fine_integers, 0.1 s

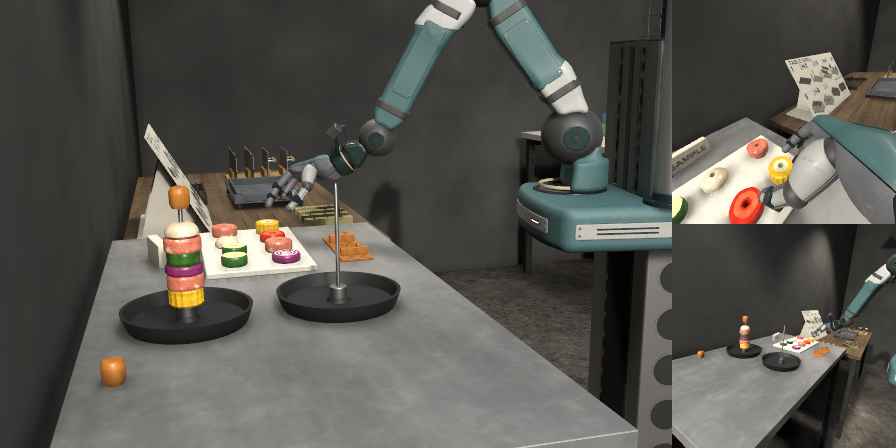R 632 -45 925, 59 45 -66, 60 -80 0, 39, tips 15 10 124, 15 83 125, 6 44 74. Base. Camera 536 1433 1200, -1 -98 -21, -100 2 -3
63192,-4451,92502,-25124,-8396,-11255,3892,1465,957,12427,1521,8342,12528,610,4356,7410,0,0,0

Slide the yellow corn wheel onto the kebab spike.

63769,-7032,91700,-25414,-7924,-11500,3887,1483,951,12429,1524,8361,12529,575,4391,7325,0,0,2
